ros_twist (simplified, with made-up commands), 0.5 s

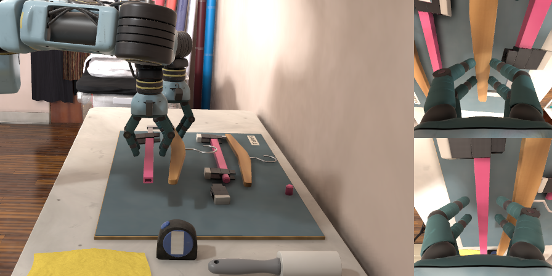R 382 -178 95, 1 -1 -100, 91 -41 1, 44, tips 19 -30 131, 19 30 131, -19 30 131, -19 -30 131. L 486 -85 97, -1 -3 -100, -95 31 0, 21, tips 19 18 131, 19 -19 131, -19 -17 130, -19 16 131. Base. Camera -71 -1202 491, 48 82 -31, 87 -49 5

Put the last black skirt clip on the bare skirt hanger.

right_twist: {linear: {x: -0.030, y: -0.076, z: 0.051}, angular: {x: 0.00, y: 0.00, z: 0.02}}
right_gripper: {position: 0.044}
right_thumb: {thumb_x: 0.000, thumb_y: 0.000, thumb_z: 0.000}
right_index: {index_x: 0.000, index_y: 0.000, index_z: 0.000}
right_middle: {middle_x: 0.000, middle_y: 0.000, middle_z: 0.000}
right_ring: {ring_x: 0.000, ring_y: 0.000, ring_z: 0.000}
left_twist: {linear: {x: -0.001, y: 0.000, z: 0.000}, angular: {x: -0.01, y: 0.01, z: 0.00}}
left_gripper: {position: 0.006}
left_thumb: {thumb_x: 0.000, thumb_y: 0.000, thumb_z: 0.000}
left_index: {index_x: 0.000, index_y: 0.000, index_z: 0.000}
left_middle: {middle_x: 0.000, middle_y: 0.000, middle_z: 0.000}
left_ring: {ring_x: 0.000, ring_y: 0.000, ring_z: 0.000}
cmd_vel: {linear: {x: 0.000, y: 0.000}, angular: {z: 0.000}}
